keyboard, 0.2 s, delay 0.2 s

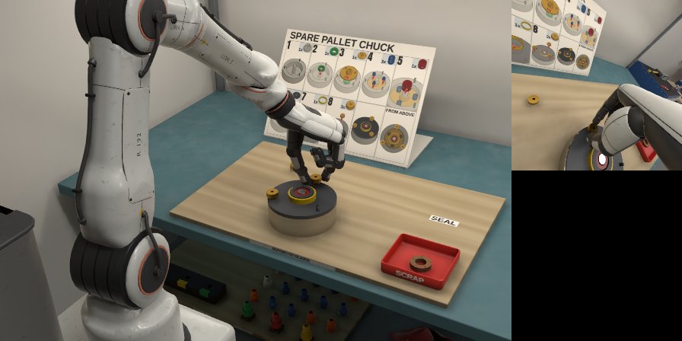R 93 687 1199, 0 100 -1, 97 0 25, 10, tips 21 44 177, 22 88 178, 9 62 105, -14 57 94, -30 56 84. Base. Camera 776, -3 49 87, 100 6 0

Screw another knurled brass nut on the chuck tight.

> a1 r1 e5 x10 thumb 1 4 0 index 1 -4 0 middle 0 0 -3 ring 0 0 -2 little 0 1 -2
